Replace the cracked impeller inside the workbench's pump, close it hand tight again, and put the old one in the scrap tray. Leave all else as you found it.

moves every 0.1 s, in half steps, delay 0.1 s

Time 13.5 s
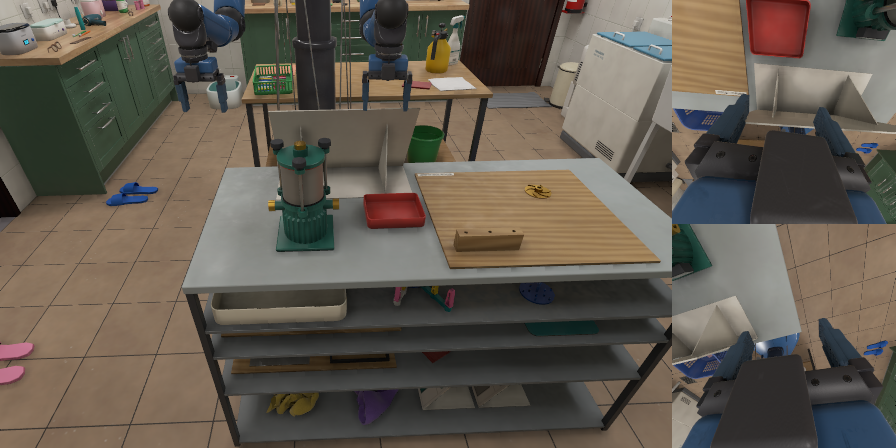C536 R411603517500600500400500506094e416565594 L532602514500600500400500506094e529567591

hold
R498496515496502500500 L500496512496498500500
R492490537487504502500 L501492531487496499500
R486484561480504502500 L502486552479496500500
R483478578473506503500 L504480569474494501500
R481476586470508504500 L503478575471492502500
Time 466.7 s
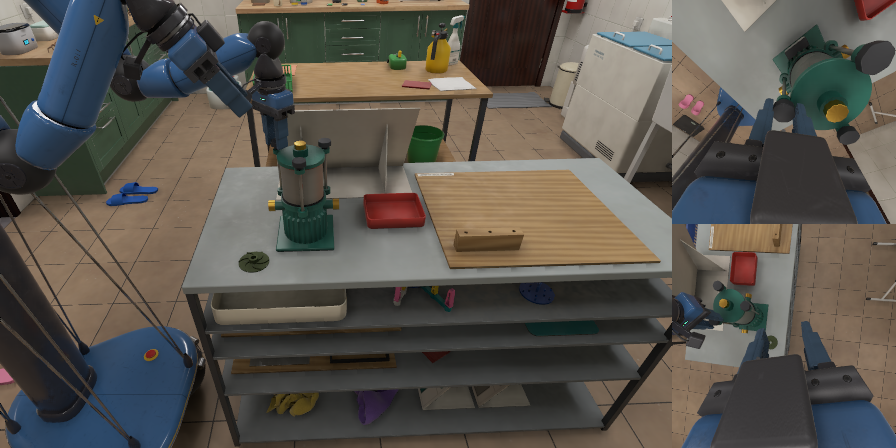C536 R462562414554582517530500405048e380574388 L464610477500600500565500424031e386571480

L502500501500610500500
L502500501500610500500
L502500501500610500500
L502500501499610502500
L503500499499610502500
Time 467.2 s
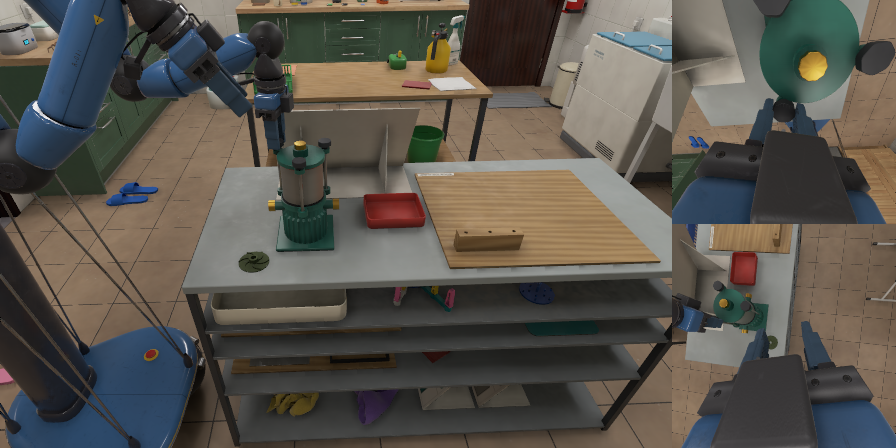C536 R462562414554582517530500405048e380574388 L464610477500600500467500406031e386571480

L503500499500610500500
L503500499498610499500
L503500499497610501500
L501500498500610500500
L501500498500608500500
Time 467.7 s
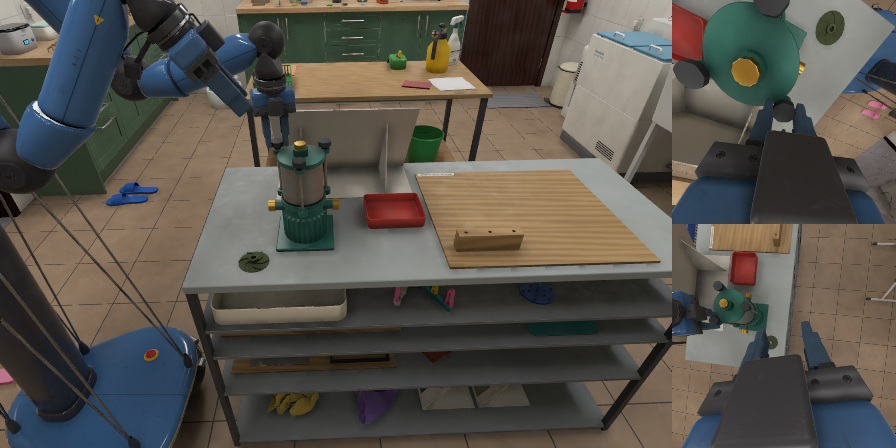C536 R462562414554582517530500405048e380574388 L464610477500600500402500482031e386571480

L501500498500608500500
L501500498500610500500
L501500498500610500500
L500500500500602500500
L500500500500590500500
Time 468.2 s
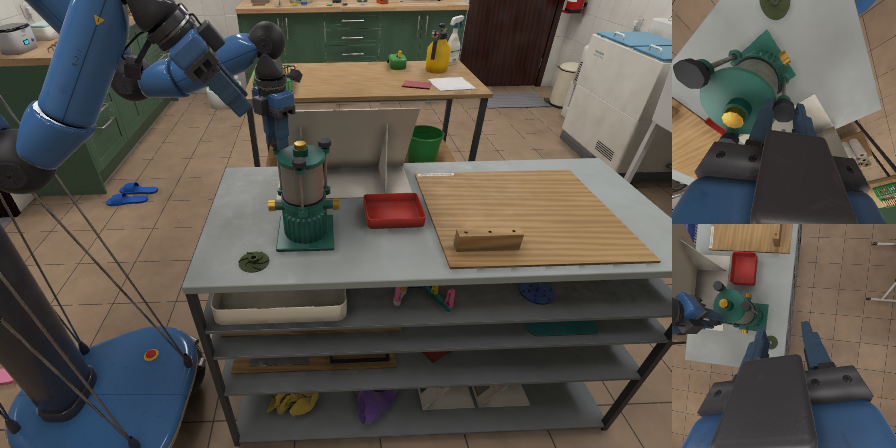C536 R462562414554582517530500405048e380574388 L464610477500600500435500576031e386571480

L498500499500564500500
L498500499500530500500
hold
hold
hold
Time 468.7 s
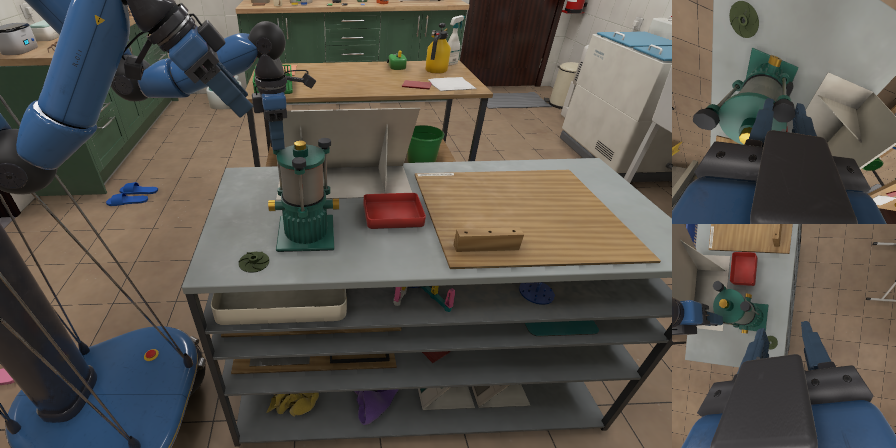C536 R462562414554582517530500405048e380574388 L464610477500600500477500597031e386571480

hold
L500500500500500500515
L500500500500500500513
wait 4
L498498499500474500500
L498498499500430500500
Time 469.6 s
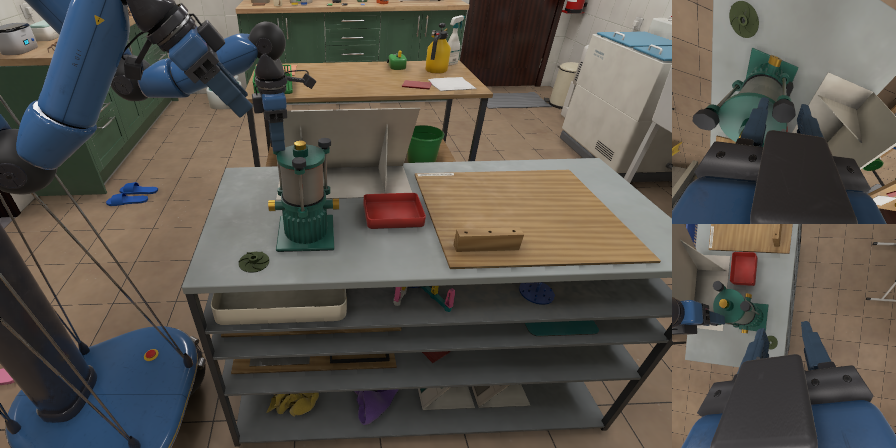C536 R462562414554582517530500405048e380574388 L464610477500600500477500597044e386571480

L500500500500402500500
L500500500500392500500
L500500500500390500500
L500500500500390500500
L499500502500392500500
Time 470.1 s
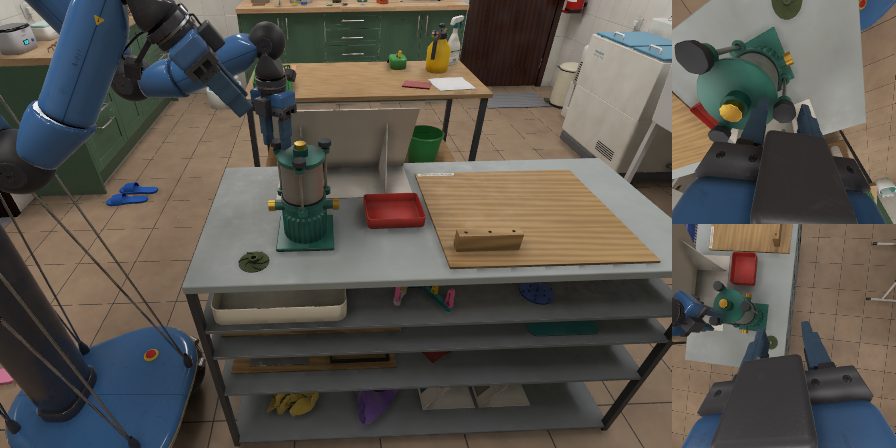C536 R462562414554582517530500405048e380574388 L464610477500600500411500545044e386571480

L499498502500392500500
L498498499500390500500
L498498499500390500500
L500500500500392500500
L500500500500392500500
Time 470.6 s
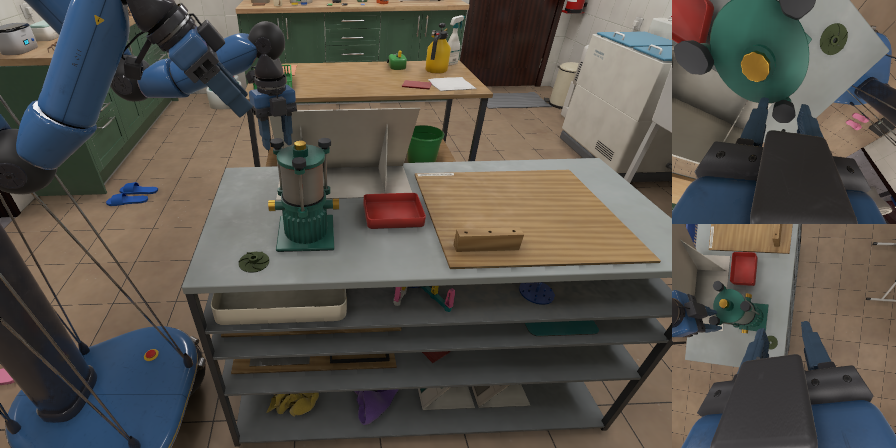C536 R462562414554582517530500405048e380574388 L464610477500600500416500446044e386571480

L500500500499390502500
L500500500499390502500
L500498500500392500500
L500498500500392500500
L498500499500390500500
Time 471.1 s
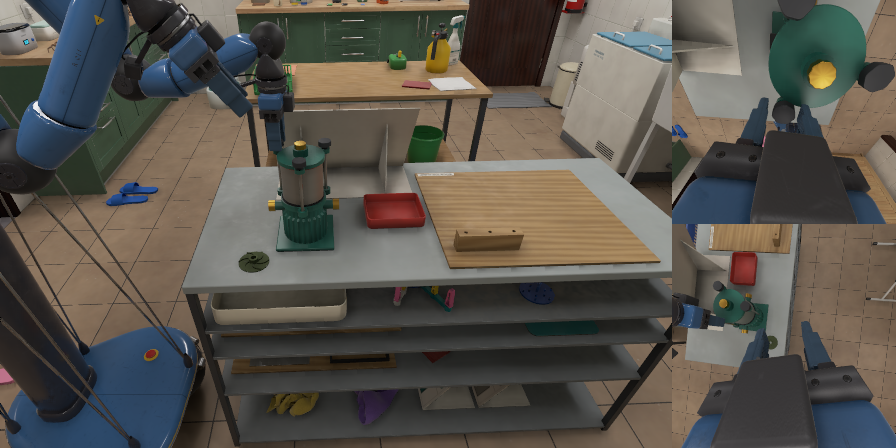C536 R462562414554582517530500405048e380574388 L464610477500600500505500400044e386571480

L500500500500390500500
L500500500500392500500
L500498500500392500500
L500498500500392500500
L500500500500390500500
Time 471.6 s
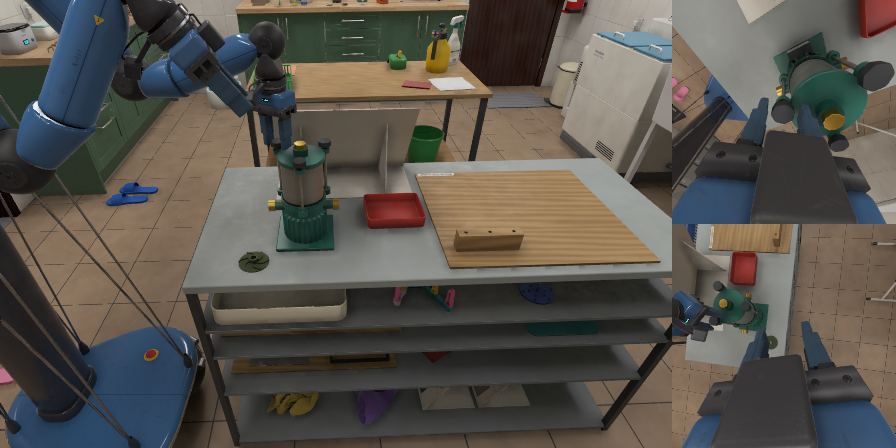C536 R462562414554582517530500405048e380574388 L464610477500600500589500454044e386571480

L498500499500390500500
L498500499500392500500
L500500500500392500500
L500498500500390500500
L500498500500398500500
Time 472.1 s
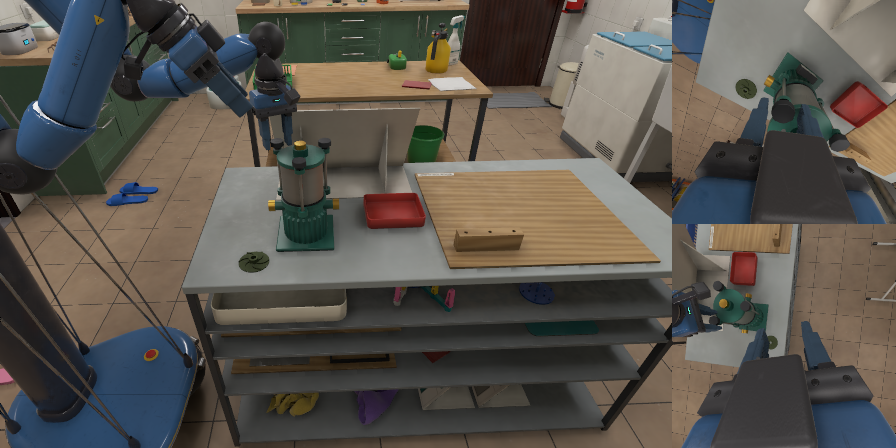C536 R462562414554582517530500405048e380574388 L464610477500600500585500553044e386571480

L500500500500410500500
L499500502500436500500
L499498502500470500500
hold
L498500499
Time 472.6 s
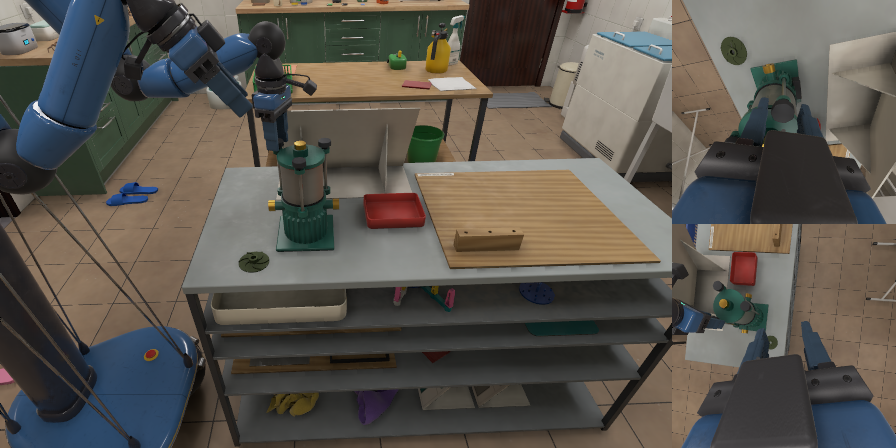C536 R462562414554582517530500405048e380574388 L464610477500600500531500595044e386571480

L498500499500500500460
L500500500500500500460
L500498500500500500460
L500500500500500500460
hold
hold
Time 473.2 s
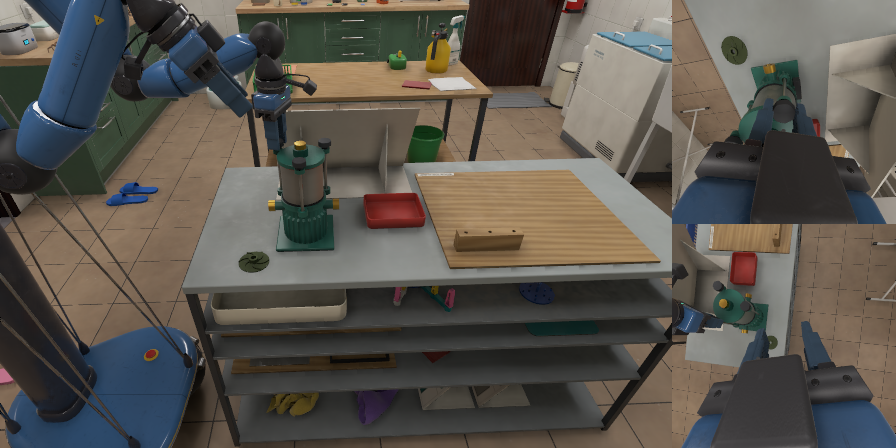C536 R462562414554582517530500405048e380574388 L464610477500600500530500595031e386571480

L500500500500526500500
L500500500500570500500
L500500500500600500500
L500500500500608500500
L500500500500608500500
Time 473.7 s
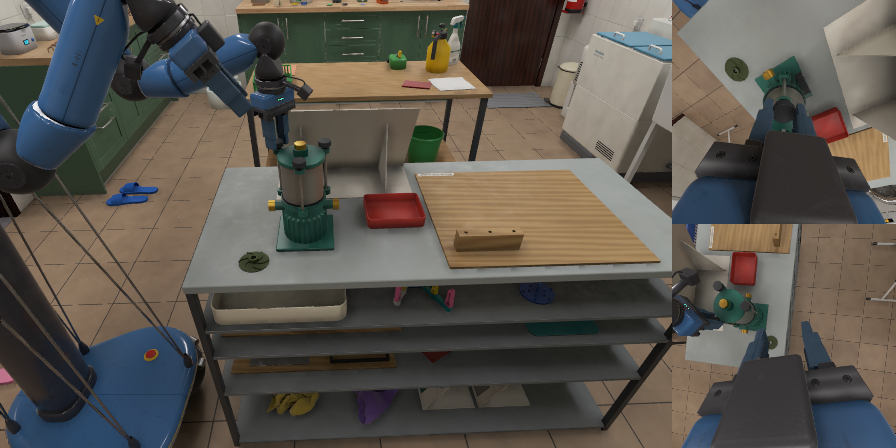C536 R462562414554582517530500405048e380574388 L464610477500600500569500572031e386571480

L500500500500608500500
L502500501500610500500
L502500501500610500500
L502500501500610500500
L502500501498608499500
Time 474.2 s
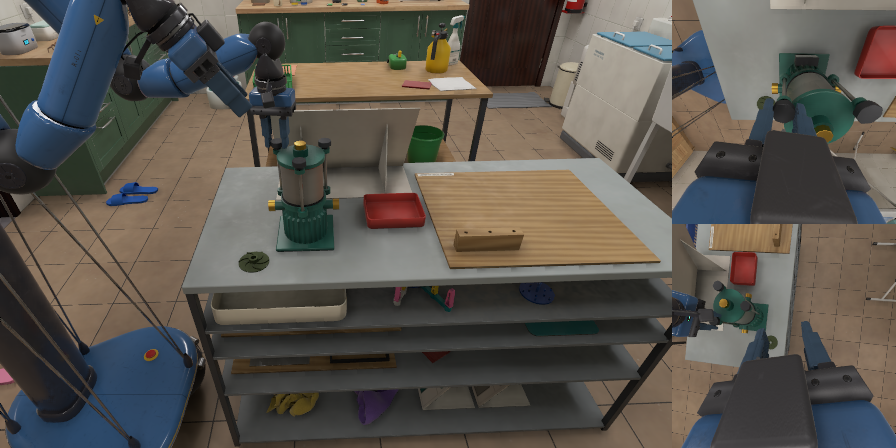C536 R462562414554582517530500405048e380574388 L464610477500600500597500476031e386571480

L502500501498608499500
L502500501498610499500
L502500501498610499500
L502500501498610499500
L502500501498610499500
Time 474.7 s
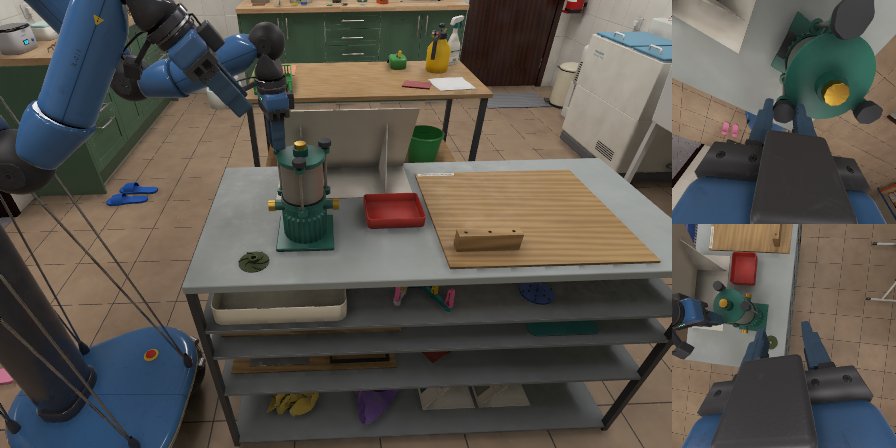C536 R462562414554582517530500405048e380574388 L464610477500600500529500404031e386571480

L502500501498608499500
L502500501498608499500
L502500501498610499500
L502500501497610501500
L502500501499608502500
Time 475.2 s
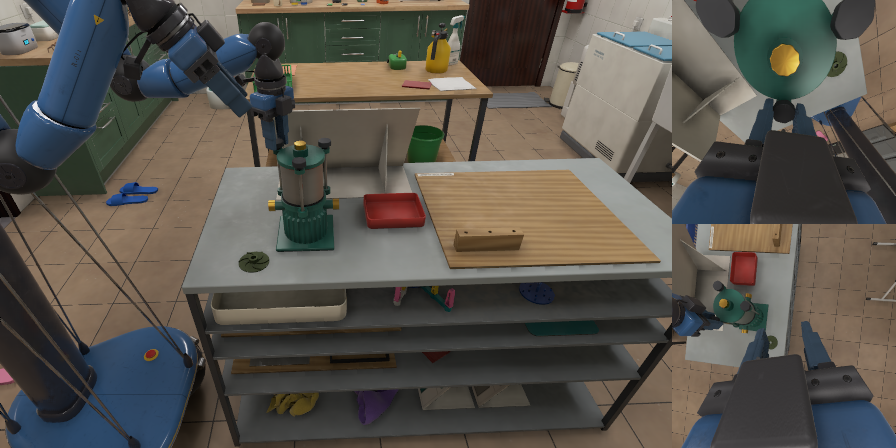C536 R462562414554582517530500405048e380574388 L464610477500600500431500427031e386571480

L500500500500608500500
L500500500500610500500
L500500500500610500500
L500500500500610500500
L500500500500610500500
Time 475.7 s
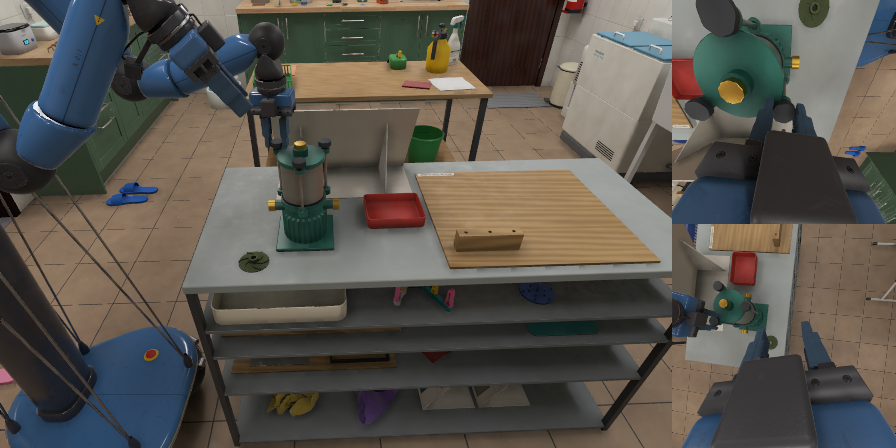C536 R462562414554582517530500405048e380574388 L464610477500600500403500523031e386571480

L500500500500608500500
L500500500500602500500
L500500500500590500500
L500500500500564500500
L500498500500530500500
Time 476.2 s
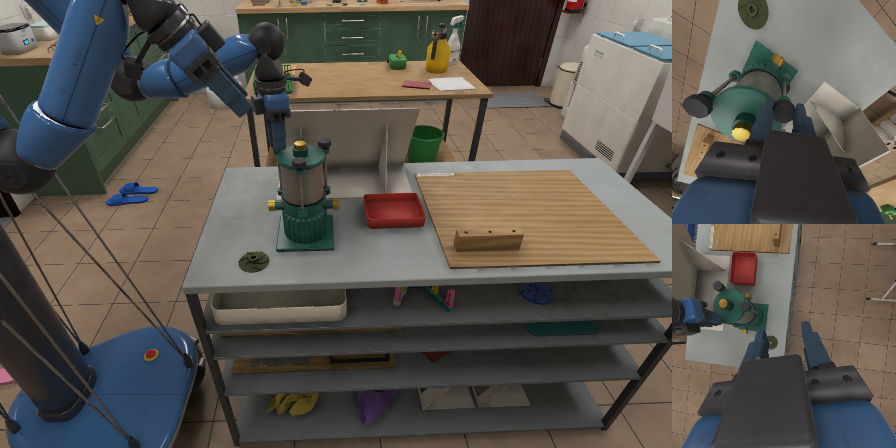C536 R462562414554582517530500405048e380574388 L464610477500600500464500593031e386571480

hold
hold
L500498500500500500514
L500498500500500500513
hold
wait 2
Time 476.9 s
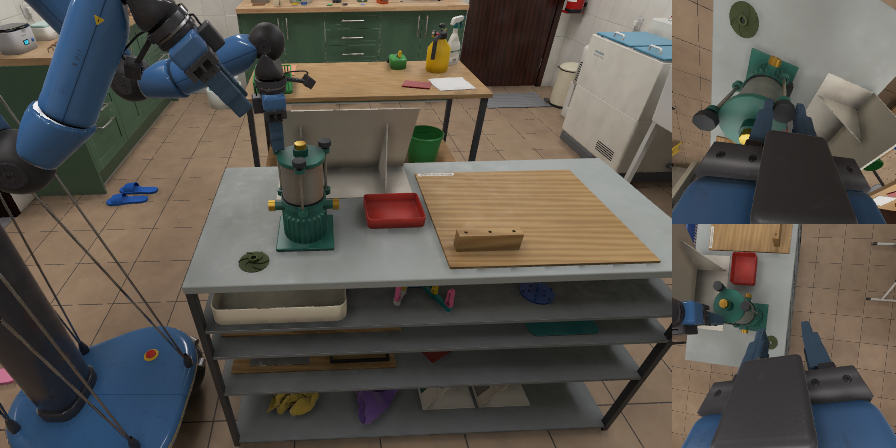C536 R462562414554582517530500405048e380574388 L464610477500600500477500597031e386571480

hold
L500500500500492500500
L500500500500454500500
L498500499500412500500
L498500499500394500500
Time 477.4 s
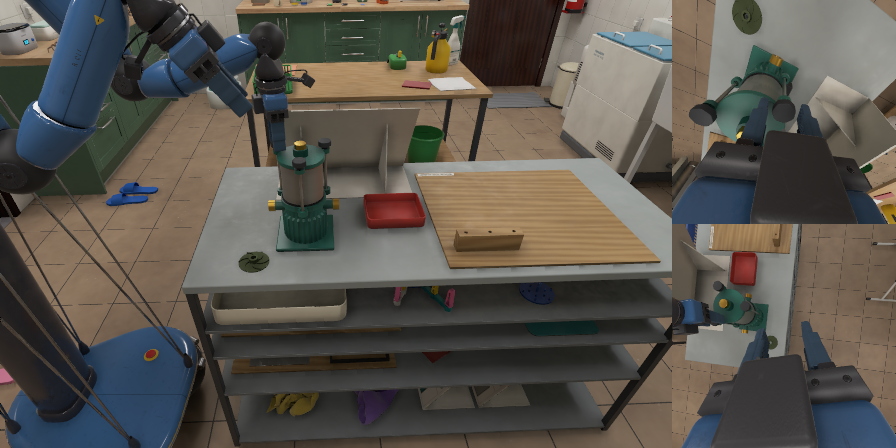C536 R462562414554582517530500405048e380574388 L464610477500600500463500593044e386571480

L500500500500392500500
L500500500500390500500
L500500500499390502500
L500500500499392502500
L499498502500392500500
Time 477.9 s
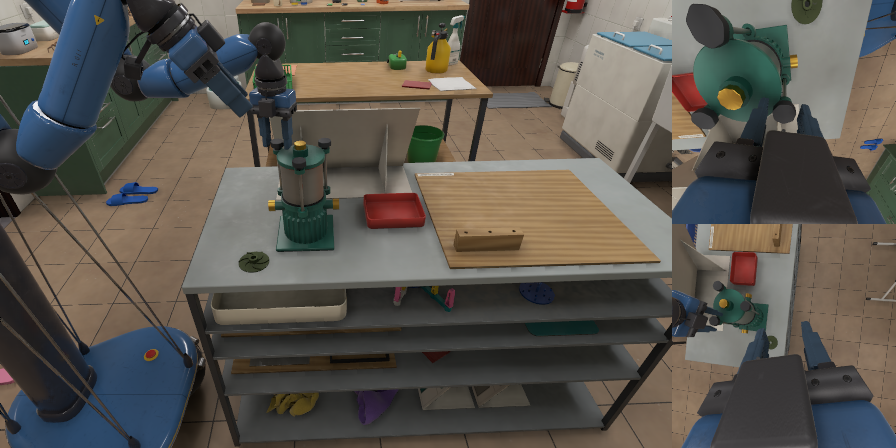C536 R462562414554582517530500405048e380574388 L464611477500600500401500515044e386571480

L497498501500390500500
L498500499500390500500
L500500500502392501500
L500500500502392501500
L500498500500390500500
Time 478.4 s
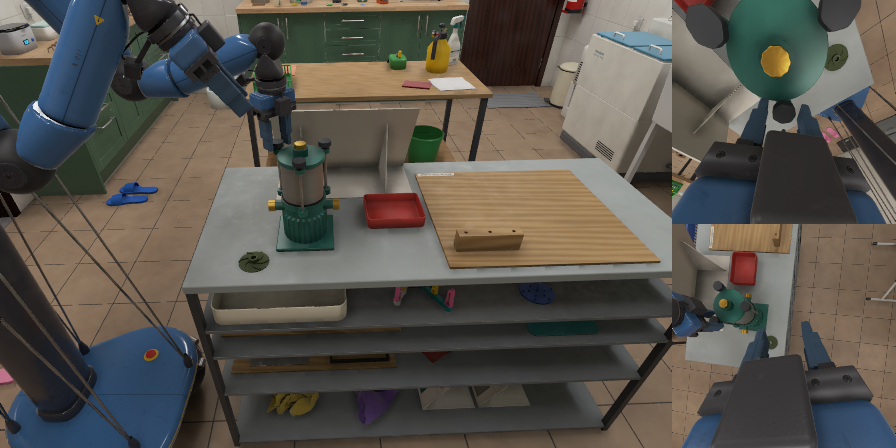C536 R462562414554582517530500405048e380574388 L464611477500600500437500422044e386571480

L500498500500390500500
L500500500500392500500
L498500499500392500500
L498500499500390500500
L500498500500390500500
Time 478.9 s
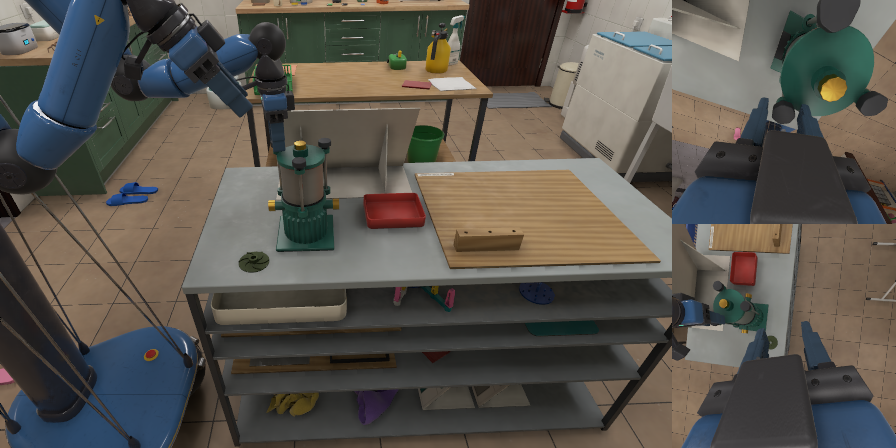C536 R462562414554582517530500405048e380574388 L464610477500600500535500406044e386571480

L500498500500392500500
L500500500500392500500
L500500500500390500500
L500500500500390500500
L500498500500392500500
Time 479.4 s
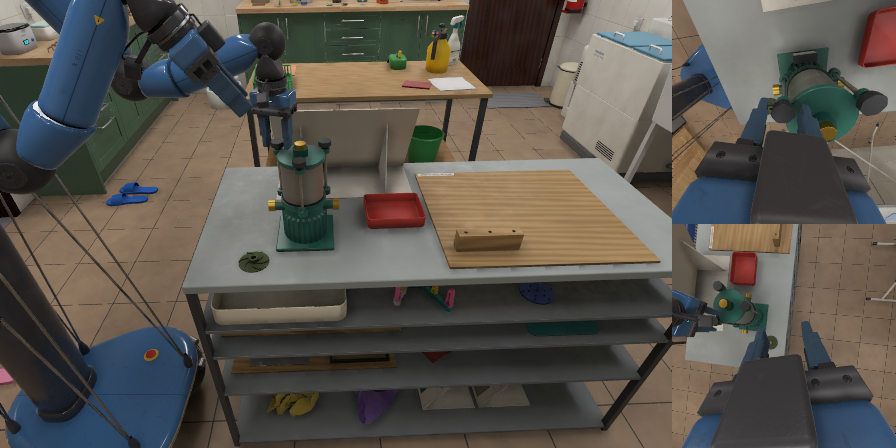C536 R462562414554582517530500405048e380574388 L464610477500600500599500484044e386571480

L500498500500392500500
L499500502500392500500
L497500501500394500500
L498500499500404500500
L500498500502418501500
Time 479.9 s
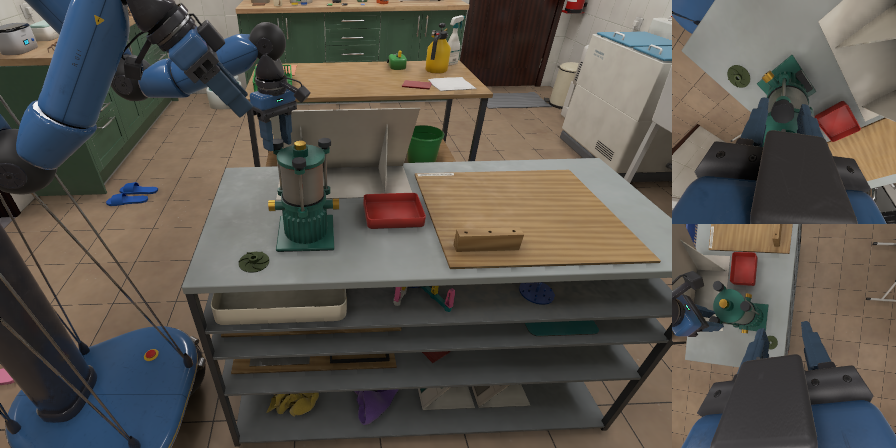C536 R462562414554582517530500405048e380574388 L464610477500600500564500576044e386571480

L500498500502452501500
hold
hold
L500500500500500500460
L500500500500500500460
L500500500500500500460
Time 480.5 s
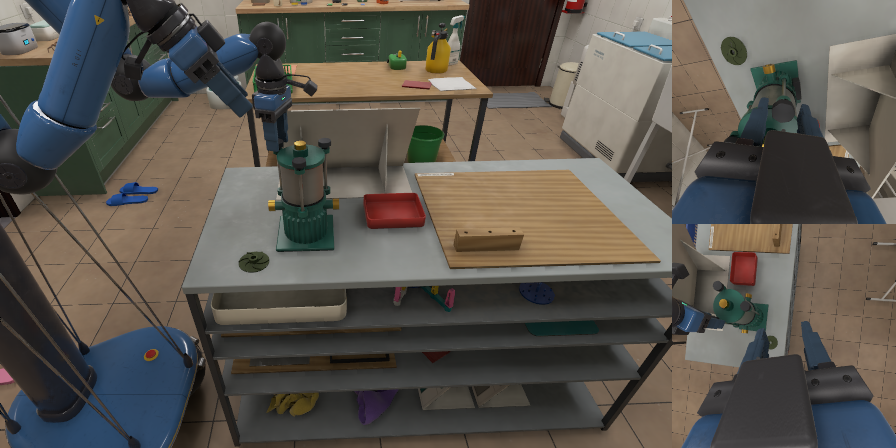C536 R462562414554582517530500405048e380574388 L464610477500600500530500595044e387570480

hold
L498498499500500500465
hold
L499498502501508498500
L499498502501546498500
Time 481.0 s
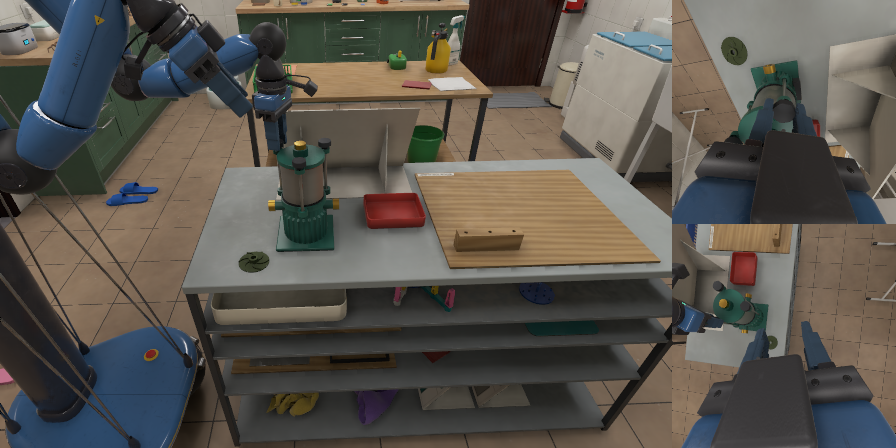C536 R462562414554582517530500405048e380574388 L464610477499600500530500595031e387571480

L499498502500588500500
L500498500500606500500
L499500502498608499500
L499498502498610499500
L499498502500610500500
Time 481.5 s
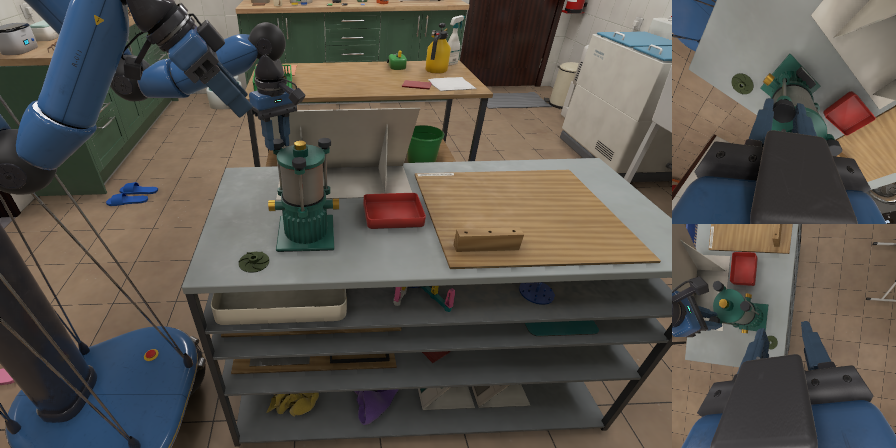C536 R462562414554582517530500405048e380574388 L464611477500600500588500548031e386571480

L501498503500610500500
L501498503500608500500
L501498503500608500500
L502498501500610500500
L502498501500610500500
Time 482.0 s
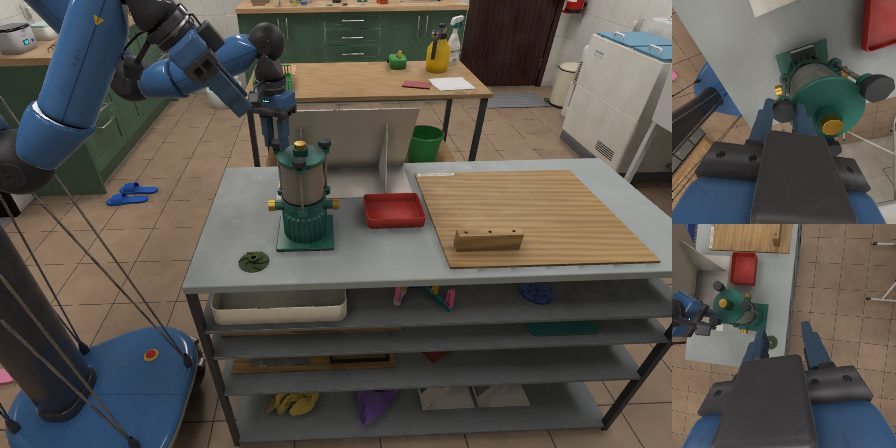C536 R462562414554582517530500405048e380574388 L464611477500600500585500448031e386571480

L502498501498608499500
L502498501498608499500
L502500501498610499500
L502500501498610499500
L502500501498610499500
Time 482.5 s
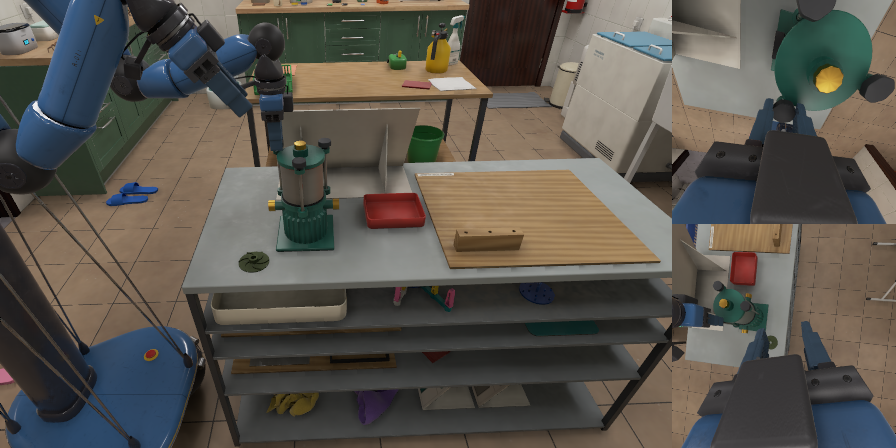C536 R462562414554582517530500405048e380574388 L464611477500600500498500400031e386571480

L503498499498610499500
L503498499499608502500
L503498499499608502500
L503498499498602499500
L501498498498564499500
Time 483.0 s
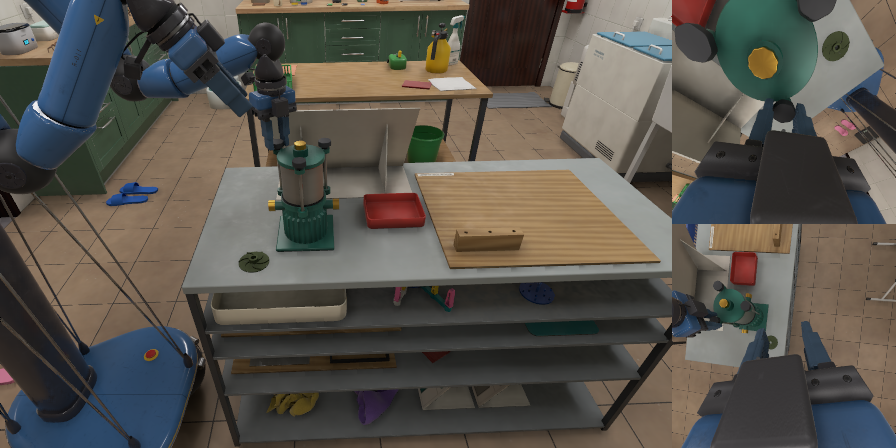C536 R462562414554582517530500405048e380574388 L464611477500600501413500451031e386571480

L501498498499524502500
hold
hold
hold
L501498498500534500500
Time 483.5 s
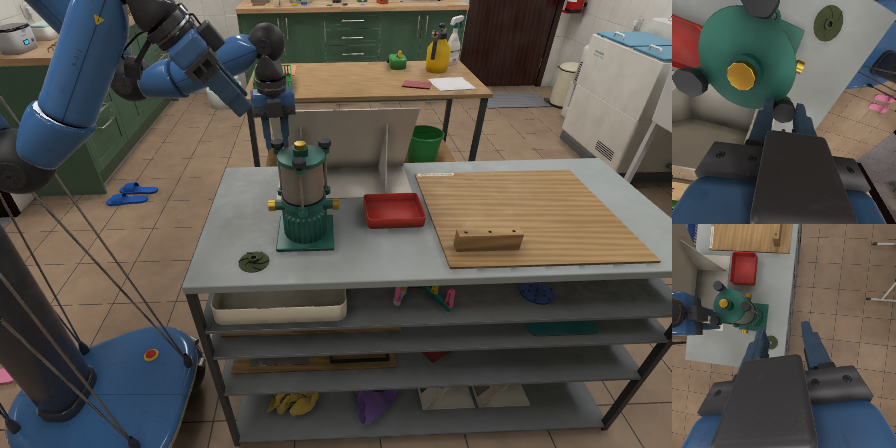C536 R462562414554582517530500405048e380574388 L464611477500600500402500479031e386571480

L501498498500562500500
L501498498500546500500
hold
hold
hold
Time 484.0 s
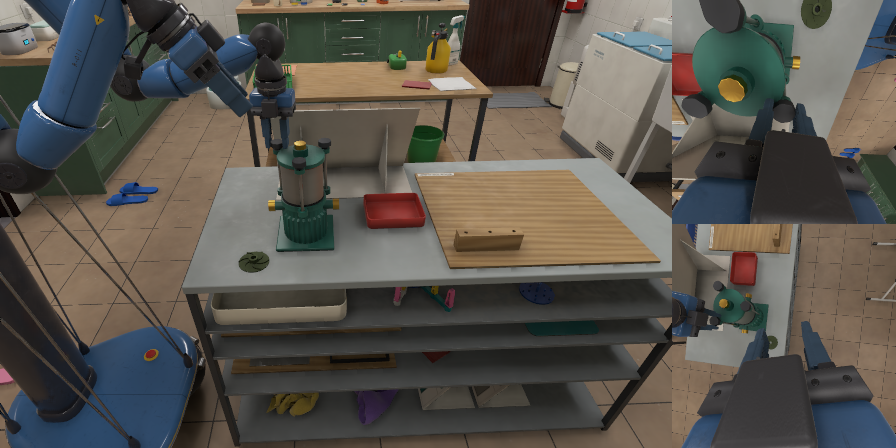C536 R462562414554582517530500405048e380574388 L464611477500600500400500508031e386571480

L501498498500536500500
L501500498500564500500
L501500498500546500500
L500500500500518500500
hold
